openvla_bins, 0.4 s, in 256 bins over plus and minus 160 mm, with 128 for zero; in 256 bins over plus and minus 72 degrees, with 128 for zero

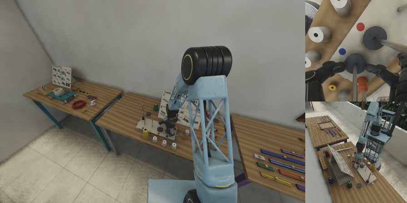R 147 268 936, 0 77 63, -23 -62 75, 44, tips 0 -37 159, 30 109 168, 0 31 161, -30 110 169. Base. Camera 827, 0 -77 -64

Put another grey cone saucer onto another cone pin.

128 132 131 128 128 128 49 128 128 128 128 128 128 128 128 128 128 128 128 128 128 128
